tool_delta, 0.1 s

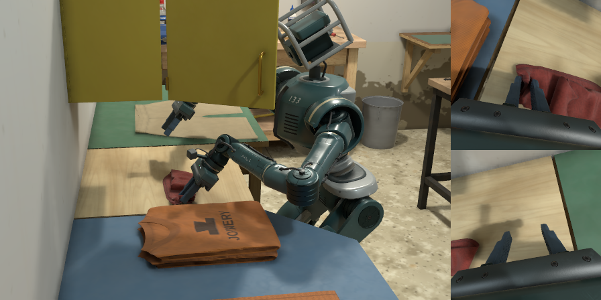R -205 696 2022, -59 79 -13, -21 0 98, 57. L -119 785 1650, -63 77 -7, -21 -9 97, 19. Base. Camera 1622, 0 36 93, 100 -1 0

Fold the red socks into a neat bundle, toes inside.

R500500501500500500500 L496505505499499500490 B500500500
